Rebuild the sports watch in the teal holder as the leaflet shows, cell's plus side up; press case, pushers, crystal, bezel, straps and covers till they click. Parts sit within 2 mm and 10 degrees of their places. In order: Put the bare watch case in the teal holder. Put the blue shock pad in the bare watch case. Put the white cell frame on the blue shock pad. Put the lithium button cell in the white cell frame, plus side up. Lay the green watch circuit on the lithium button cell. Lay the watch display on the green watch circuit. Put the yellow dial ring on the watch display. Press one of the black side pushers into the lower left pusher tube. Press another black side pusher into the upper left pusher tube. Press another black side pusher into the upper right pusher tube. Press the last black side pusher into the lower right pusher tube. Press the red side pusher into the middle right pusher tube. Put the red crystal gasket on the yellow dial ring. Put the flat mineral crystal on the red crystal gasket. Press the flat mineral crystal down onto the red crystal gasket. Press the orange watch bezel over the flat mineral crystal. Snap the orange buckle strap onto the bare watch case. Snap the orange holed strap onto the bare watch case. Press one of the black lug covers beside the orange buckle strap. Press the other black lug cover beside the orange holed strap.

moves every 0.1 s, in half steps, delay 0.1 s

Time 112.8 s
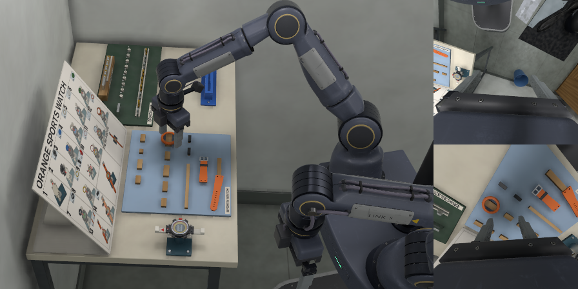C549 R486829544500600499565499424055e555734556 L552767410500600500525500403110e630712403

R497536547500508500500
R500532522500506500500
R500518507
hold
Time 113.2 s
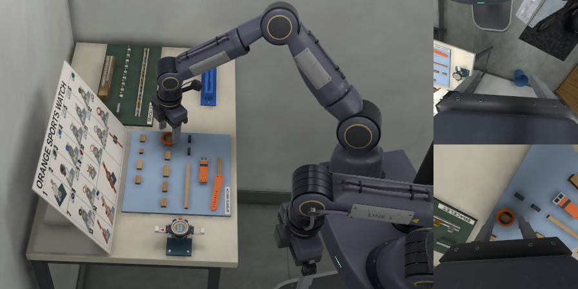C549 R485837553500600499560499420055e553739561 L552767410500600500525500403110e630712403

hold
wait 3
R502496497
hold
hold
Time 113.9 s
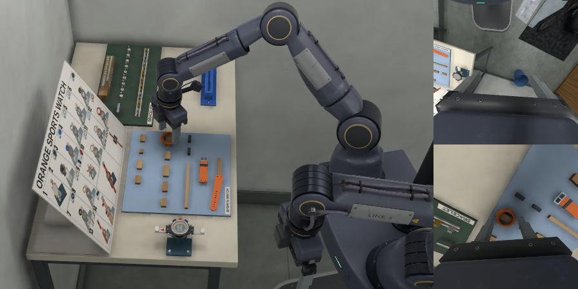C549 R485837552500600500560500420055e552739561 L552767410500600500525500403110e630712403

hold
R501508498
R503514499
R503514499
R502510501
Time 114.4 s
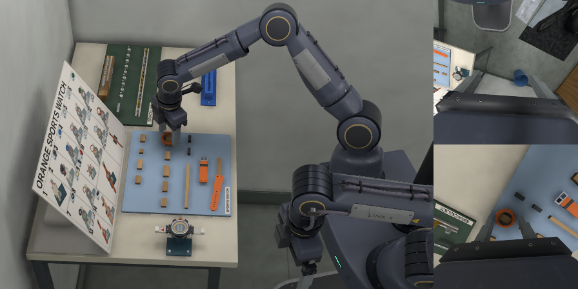C549 R485839552500600500560500420055e552739561 L552767410500600500525500403110e630712403

R503506499
hold
hold
R501498498500500500486
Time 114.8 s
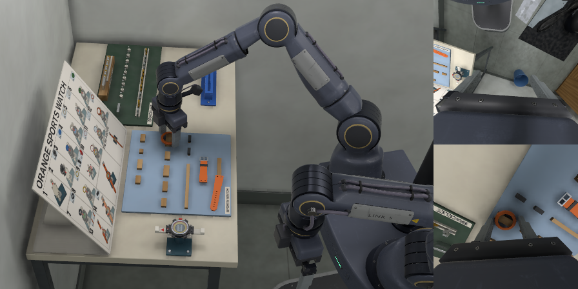C549 R485840552500600500560500420055e551740561 L552767410500600500525500403110e630712403

hold
hold
hold
hold
hold
